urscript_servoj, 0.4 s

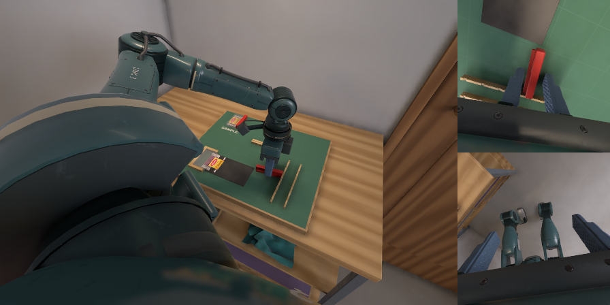R joints 108 36 -84 120 -69 96 -94, 338 -98 261, 0 0 -100, 0 -100 0, 110. L joints 95 73 -114 108 86 -71 162, 403 370 40, 0 -1 -100, 80 60 0, 30. Torso joints 368. Base. Head 58 43. Camera 73 70 501, 39 62 -68, 85 -53 0
servoj([1.8923, 0.6231, -1.4723, 2.0910, -1.1997, 1.6834, -1.6396]) # right
rq_move(0) # right
servoj([1.6597, 1.2695, -1.9865, 1.8781, 1.5013, -1.2414, 2.8309]) # left
rq_move(186) # left
set_torso([0.368])
set_base([0.000, 0.000, 0.0000])
set_head([1.0097, 0.7520])

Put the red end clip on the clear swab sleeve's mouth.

rq_move(255) # left
set_base([0.000, 0.000, 0.0003])
